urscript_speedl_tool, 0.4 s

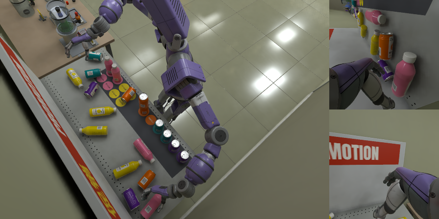R -421 909 733, -22 77 -60, -94 -34 -10, 77, tips 15 1 125, 21 93 125, 4 93 126, -12 93 122. L 14 1123 -7, -43 57 -70, 73 -24 -64, 76, tips 15 -1 124, 21 -92 125, 4 -92 125, -12 -93 122. Base. Camera 1214, 6 90 42, 100 -7 0

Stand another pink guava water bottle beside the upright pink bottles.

speedl(in_tool([0.000, 0.000, 0.000, 0.00, 0.00, 0.00]), a=5) # right
rq_move(50) # right
set_thumb([0.000, 0.000, 0.000]) # right
set_index([0.000, 0.000, 0.000]) # right
set_middle([0.000, 0.000, 0.000]) # right
set_ring([0.000, 0.000, 0.000]) # right
speedl(in_tool([0.004, -0.001, 0.004, 0.00, 0.02, 0.00]), a=5) # left
rq_move(53) # left
set_thumb([0.000, 0.000, 0.000]) # left
set_index([0.000, 0.000, 0.000]) # left
set_middle([0.000, 0.000, 0.000]) # left
set_ring([0.000, 0.000, 0.000]) # left
set_base([0.000, 0.000, 0.000])
